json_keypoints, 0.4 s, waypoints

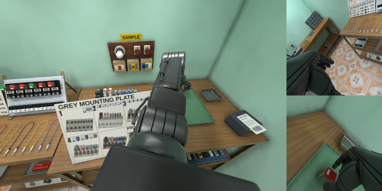R -59 -803 847, 0 0 -100, -93 -36 0, 21, tips 12 16 105, 13 63 105, 5 36 62, -8 34 56, -18 33 50. L 507 256 1161, 0 0 -100, -100 0 0, 81, tips 13 10 103, 18 -89 104, 3 -90 105, -11 -90 102, -24 -88 86. Base. Head -75 43. Camera 73 -82 1407, 19 -71 -68, -97 -26 0
{"right": {"points": [-59.4, -803.6, 966.8, -40.2, -795.9, 846.9, -78.2, -810.6, 846.8], "thumb": [12.4, 16.3, 104.7], "index": [12.6, 62.8, 104.9], "middle": [5.3, 36.4, 61.9], "ring": [-8.3, 33.8, 55.6], "little": [-17.5, 33.0, 49.9]}, "left": {"points": [507.2, 256.2, 1280.6, 456.6, 256.3, 1160.7, 557.2, 256.3, 1160.4], "thumb": [12.6, 10.4, 103.3], "index": [17.7, -89.0, 104.2], "middle": [3.4, -89.5, 105.2], "ring": [-10.5, -90.1, 102.1], "little": [-23.7, -87.9, 85.7]}, "base": [0.0, 0.0, 0.000], "head": [-1.309, 0.751]}

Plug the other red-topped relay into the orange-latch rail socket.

{"right": {"points": [-59.4, -803.6, 961.1, -40.8, -796.3, 841.1, -77.9, -810.6, 841.1], "thumb": [12.4, 18.3, 104.7], "index": [12.6, 61.8, 105.4], "middle": [5.3, 36.5, 62.0], "ring": [-8.4, 33.7, 54.8], "little": [-17.7, 33.0, 49.8]}, "left": {"points": [507.2, 256.7, 1280.5, 456.6, 256.6, 1160.6, 557.2, 256.6, 1160.4]}, "base": [-0.1, 0.0, 0.000]}
